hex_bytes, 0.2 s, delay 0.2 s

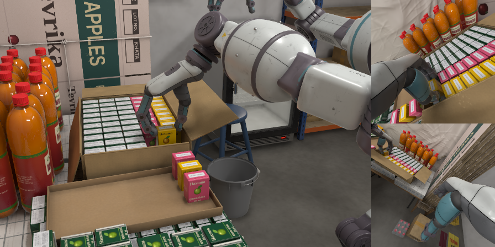R 170 196 1429, 0 100 0, -96 0 -26, 119, tips 21 -14 152, 30 130 154, 6 130 155. L -50 395 867, -2 100 0, 97 2 26, 42, tips 22 -27 153, 34 -89 154, 9 -89 155. Base. Camera 622, 0 41 91, 100 0 0

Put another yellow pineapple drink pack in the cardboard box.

8008008008008008000008008008008008008008008008008037FF808800800800C617F883F8107FF7E78098037DC80A800800800
